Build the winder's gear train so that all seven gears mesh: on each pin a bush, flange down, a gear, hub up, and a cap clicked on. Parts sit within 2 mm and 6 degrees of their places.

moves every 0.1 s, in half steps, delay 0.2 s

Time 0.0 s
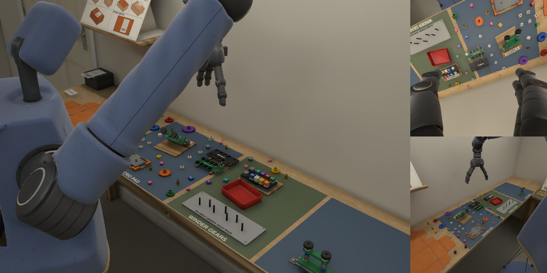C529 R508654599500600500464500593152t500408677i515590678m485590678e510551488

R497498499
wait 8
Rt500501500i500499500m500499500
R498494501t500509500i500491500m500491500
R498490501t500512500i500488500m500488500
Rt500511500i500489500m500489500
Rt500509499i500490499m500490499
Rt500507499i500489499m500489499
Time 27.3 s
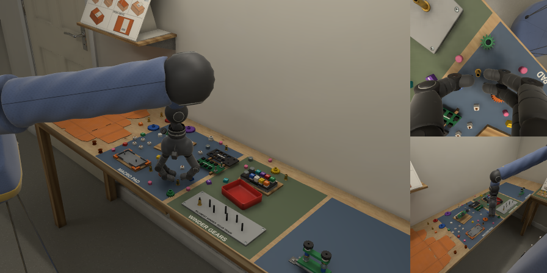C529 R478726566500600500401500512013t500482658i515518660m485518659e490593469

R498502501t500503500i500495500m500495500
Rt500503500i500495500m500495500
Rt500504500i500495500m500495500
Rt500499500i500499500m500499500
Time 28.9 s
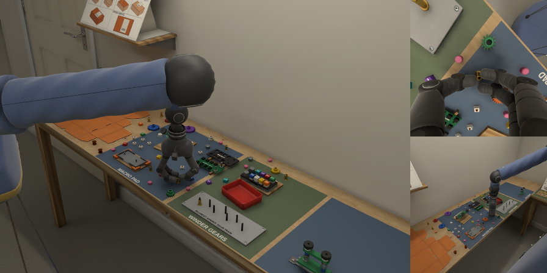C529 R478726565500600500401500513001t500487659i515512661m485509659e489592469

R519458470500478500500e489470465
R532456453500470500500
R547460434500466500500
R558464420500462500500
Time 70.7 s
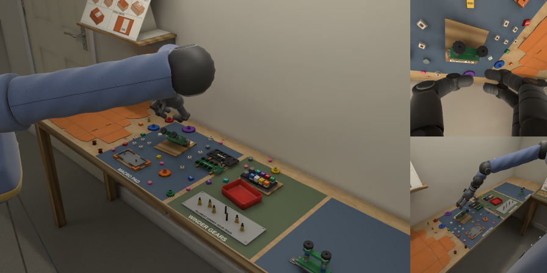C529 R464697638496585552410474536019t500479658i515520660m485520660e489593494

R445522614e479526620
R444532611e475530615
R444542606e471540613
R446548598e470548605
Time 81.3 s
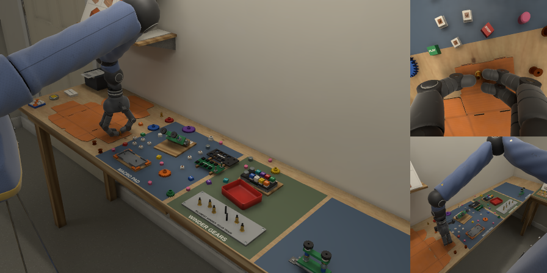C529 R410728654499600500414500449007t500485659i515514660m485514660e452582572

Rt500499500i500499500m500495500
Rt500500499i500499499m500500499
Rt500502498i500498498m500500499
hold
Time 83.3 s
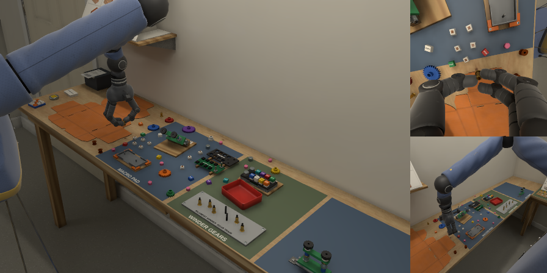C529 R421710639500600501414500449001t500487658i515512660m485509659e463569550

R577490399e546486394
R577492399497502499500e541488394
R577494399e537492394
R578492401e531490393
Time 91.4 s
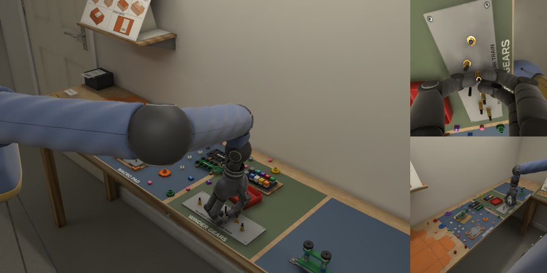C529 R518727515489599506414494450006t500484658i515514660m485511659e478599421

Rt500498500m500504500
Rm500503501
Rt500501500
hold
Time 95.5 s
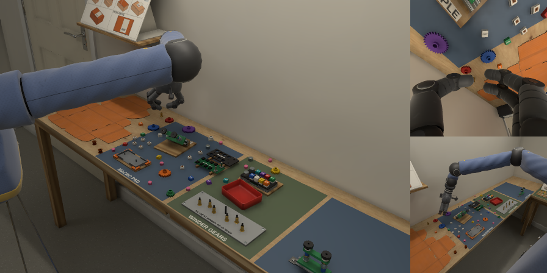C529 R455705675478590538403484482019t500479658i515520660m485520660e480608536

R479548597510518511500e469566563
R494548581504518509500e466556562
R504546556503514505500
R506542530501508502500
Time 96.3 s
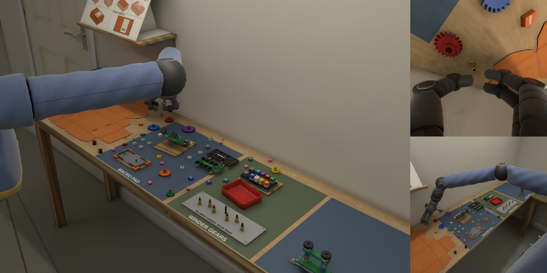C529 R449722703476585547403474497019t500479658i515520660m485520660e471625555

hold
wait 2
R500500500
hold
hold
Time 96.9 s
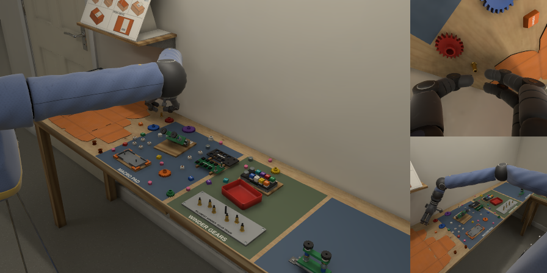C529 R450722703476585547403474497019t500479658i515520660m485520660e471626554

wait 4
R500508500t500502500i500499500m500499500
R500518500t500503499i500498499m500498499
R498522501t500506500i500495500m500495500
R498518501i500495500
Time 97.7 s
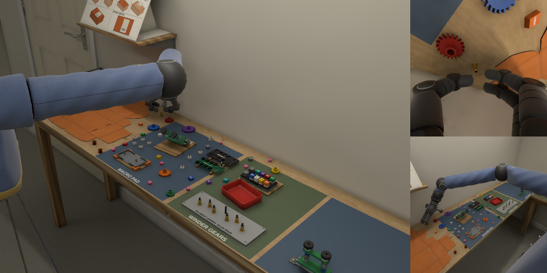C529 R450724703476585547403474497018t500480658i515520660m485520660e471627555

R497512499m500496501
Rt500503500i500495500m500495500
R497498499t500503500i500495500m500495500
Rt500503500i500495500m500495500
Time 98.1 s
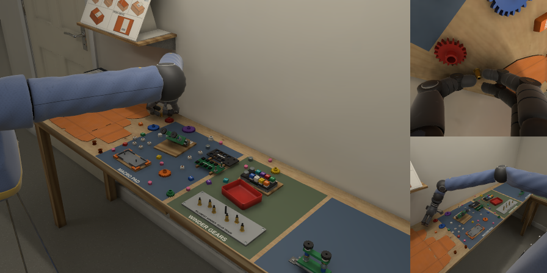C529 R450727703476585547403474497008t500485658i515515660m485515660e470629555

Rt500499500i500500499m500495500
Rt500499500i500499500m500500499
Rt500501499i500498499m500500499
Rt500503498m500500499
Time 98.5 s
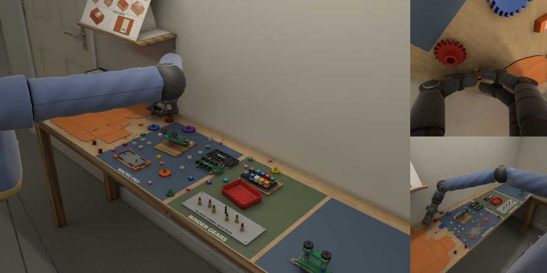C529 R450727703476585547403474497003t500486659i515512660m485509660e470629555

hold
R498496501t500502499i500497499
R498486501
R497478499
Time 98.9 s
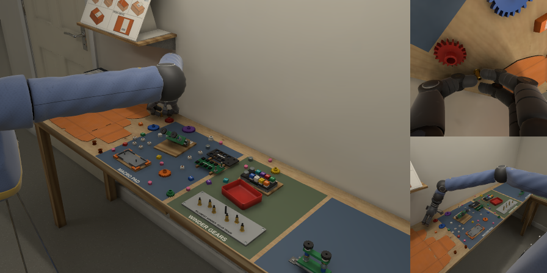C529 R450727703476585547403474497002t500487658i515512660m485510659e470629555

R497482499
hold
hold
hold
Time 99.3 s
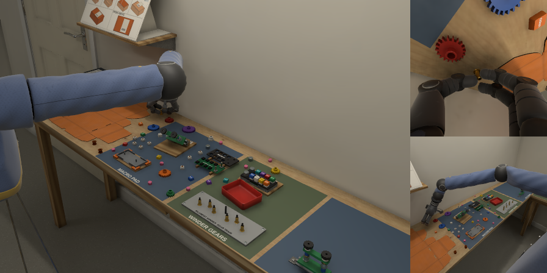C529 R450724703476585547403475497001t500487658i515511660m485510659e471627555

R488490490
R475480477498496501500
R463472462498492501500
R453468450499490503500
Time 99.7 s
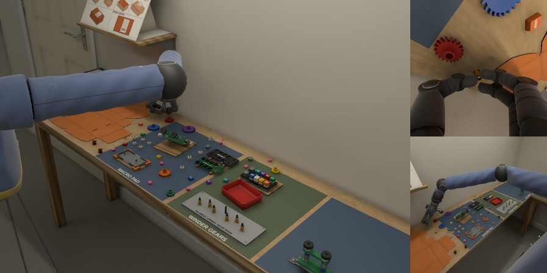C529 R448723701475585547403474496001t500487658i515511660m485510659e472626553

R443466435496484504500e521478461
R434468426494478505500e519470466
R430474419495470507500
R428486413496466509500
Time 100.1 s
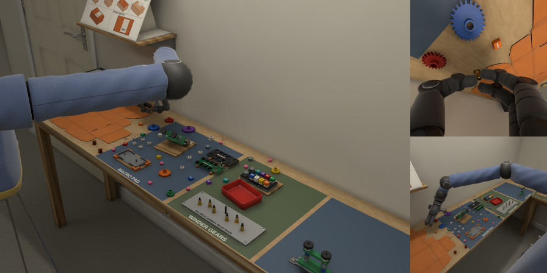C529 R434716685468585541405472484001t500487658i515511660m485510659e477621545

R428502411496466509500
R428518413496468509500
R428528419499472507500
R432532427502478504500e513524467
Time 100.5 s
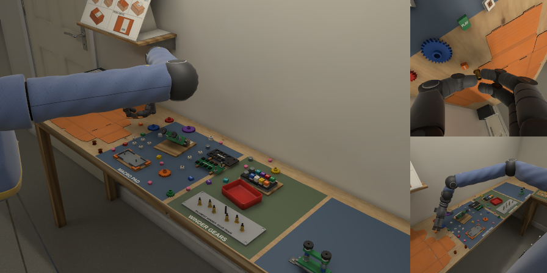C529 R421716669456584532412467466001t500487658i515511660m485510659e481621536

R440530438503486501500e512522474
R451528451502492499500e508520480
R470530470500494500500
R485528487
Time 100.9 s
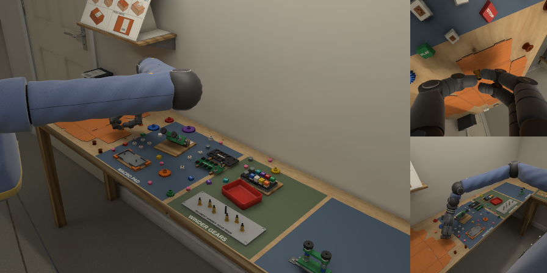C529 R408724654453583528417468455001t500487658i515511660m485510659e483625530

R494518496
R496506500500500500500
hold
hold
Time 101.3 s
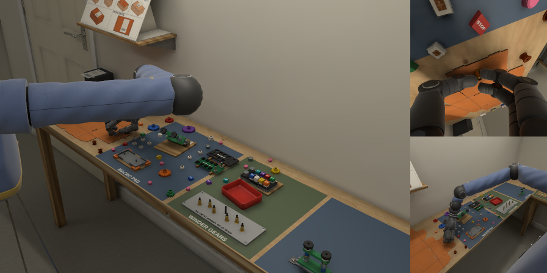C529 R407727654452583528417467455001t500487658i515511660m485510659e483628529

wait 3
Rt500501500i500498499
Rt500499500i500499500
R498500501t500498500i500502500m500502500
Rt500497500i500503500m500503500
Rt500496500i500504500m500505500
Rt500492501i500508500m500508501
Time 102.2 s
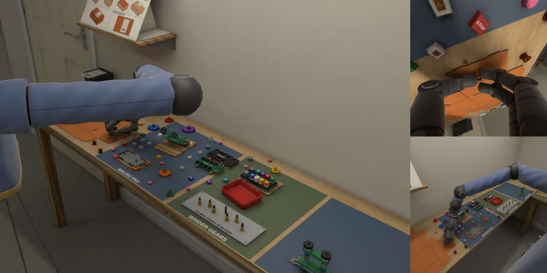C529 R407727653452583528417467455004t500486657i515513661m485511659e483628529

Rt500490502i500506500m500507501
Rt500490503m500506501
Rt500491502m500503500
hold
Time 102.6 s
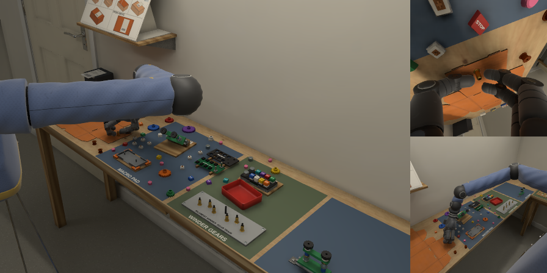C529 R407727653452583528417468455017t500480658i515520661m485518660e483628529

hold
hold
Rt500495503
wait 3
R500494500t500496503
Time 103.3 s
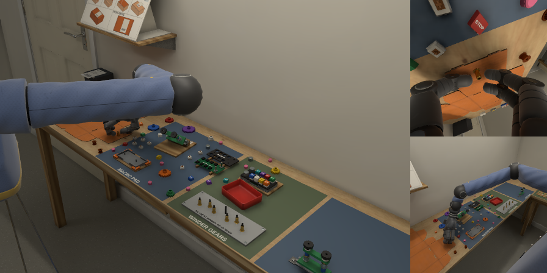C529 R407726653453584528417468455021t500477658i515520661m485520660e483627529

R500476500
R499460503496502497500
R497456504490504489500t500504499
R495466503482508478500t500505498
R492482502472512467500
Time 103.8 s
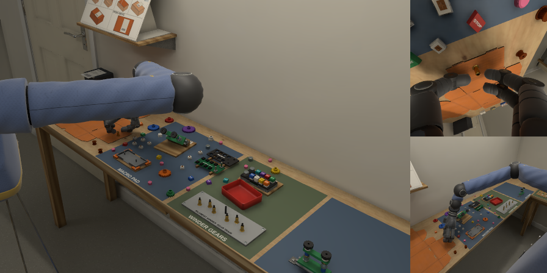C529 R408720653456586526415469457024t500474661i515520661m485520660e483621531

R493492504469514460500t500502498i500498499m500499500e442408612
R495496503470516457500t500502498m500498499e427410619
R496498502473516460500t500501500m500499500
R497502499478514464500t500502499i500498499m500498499
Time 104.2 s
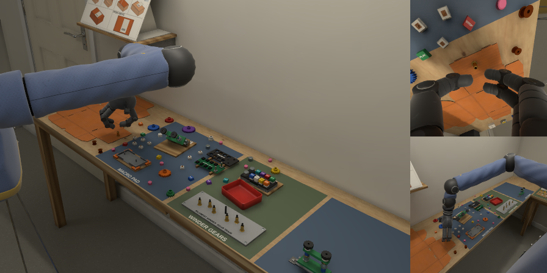C529 R408718653477596513407482469019t500478658i515519660m485520660e472604551

R497512499483512475500t500501501i500501501m500500501
R500526500491510487500i500501500
R500526500
R499514498499502498500
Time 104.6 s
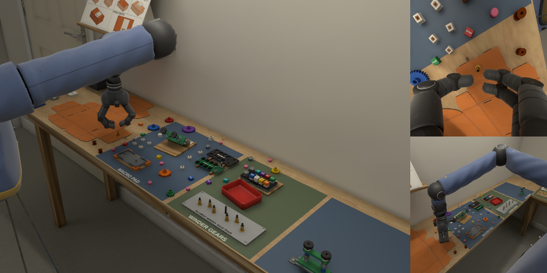C529 R408720653499600501402499480016t500480658i515518660m485518660e462598566

hold
hold
hold
hold
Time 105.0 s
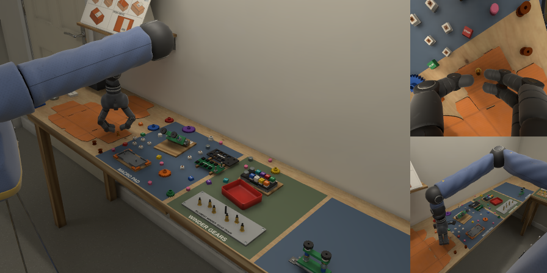C529 R408723653500600500402500481017t500480659i515519660m485519660e461600567

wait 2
R500508500t500501499m500499499
R500518500t500502499i500499500m500498499
R499522498t500505500i500496501m500495500
R499518498
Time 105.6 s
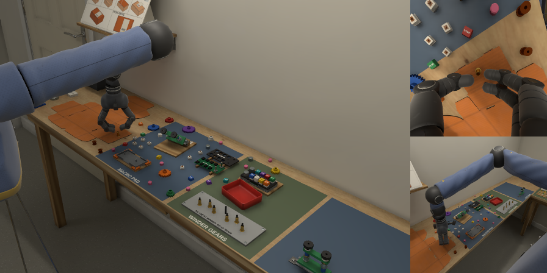C529 R408725653500600500402500481016t500480658i515519660m485518660e461601567

R499510498i500495500m500495500
Rt500503500i500494500m500495500
Rt500503500i500494500m500495500
Rt500504500i500495500m500495500
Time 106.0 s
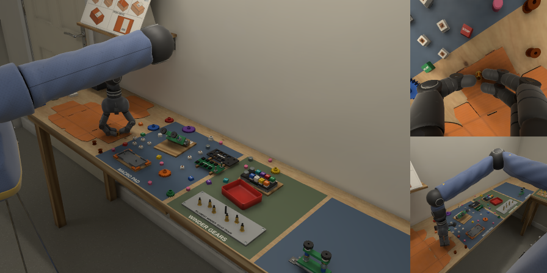C529 R409728653500600500402500481006t500485659i515514660m485513660e461603567

R498498501t500499499i500499499m500500499
Rt500501498i500498498m500500499
Rm500500499
R497498499t500502499m500499500
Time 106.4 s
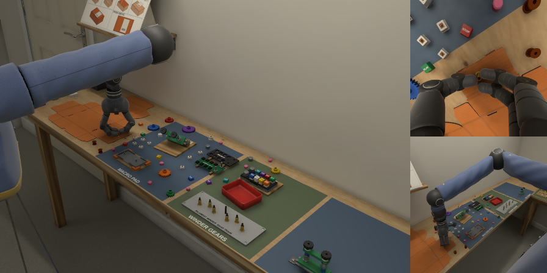C529 R409728653500600500402500481002t500486659i515511661m485509660e461603567

R497488499
R497478499m500499500
Ri500498499
R498492501
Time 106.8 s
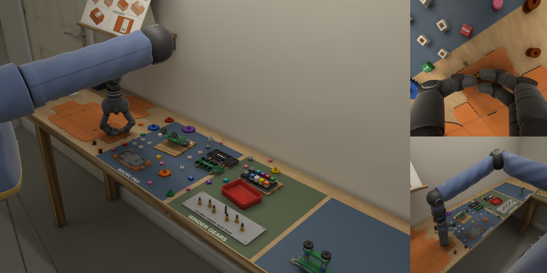C529 R408727653500600500402500481001t500486658i515511660m485509659e461602567

hold
hold
R499478498
R501456497e499466494
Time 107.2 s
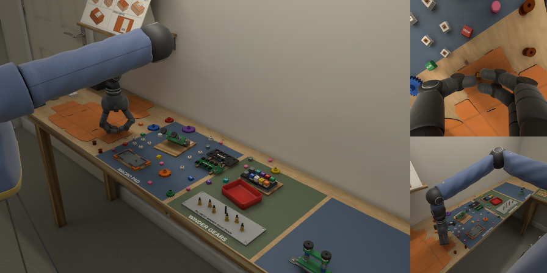C529 R408726653500600500402500481001t500486658i515511660m485509659e461601567

R508436489e496426487
R517432476500502500500e504418471
R541444448e529440441
R565464420e551468414
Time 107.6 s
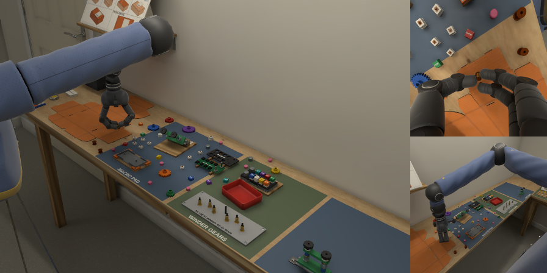C529 R410716652500600500402500481001t500486658i515511660m485509659e461588563

R579478407498502501500e561484398
R581484403e556486396
R580488404500502500500e551486392
R578490405e545486393
